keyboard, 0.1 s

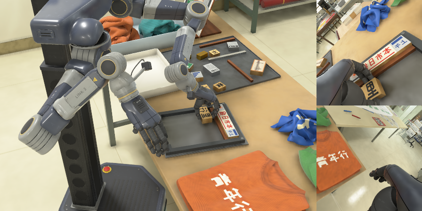R -54 797 910, 0 100 0, 72 0 -69, 96, tips 15 -12 123, 21 106 124, 4 106 125, -13 107 122, -28 104 102. L 148 1029 1308, 0 100 0, -98 0 -20, 37, tips 15 -20 125, 24 -72 125, 7 -72 125, -10 -43 56, -22 -42 51. Base. Camera 1063, -2 60 80, 100 4 0

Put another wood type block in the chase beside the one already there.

L> z4 thumb 1 2 0 index 0 -1 0 middle 0 -1 0
